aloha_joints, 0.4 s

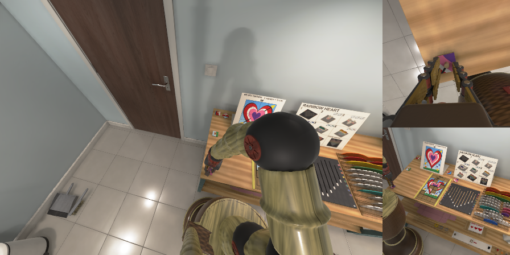R joints -33 1 47 117 0 15 39, 318 191 31, 0 0 -100, -11 -99 0, 27. Torso joints 257. Base. Camera 40 220 905, 52 20 -83, 36 -93 0
[-0.585, 0.016, 0.822, 2.046, 0.007, 0.256, 0.685, 0.20, 0.257, 0.000, 0.000, 0.000]

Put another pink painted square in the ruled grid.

[-0.586, 0.035, 0.838, 2.036, 0.007, 0.229, 0.685, 0.00, 0.257, 0.000, 0.000, 0.000]
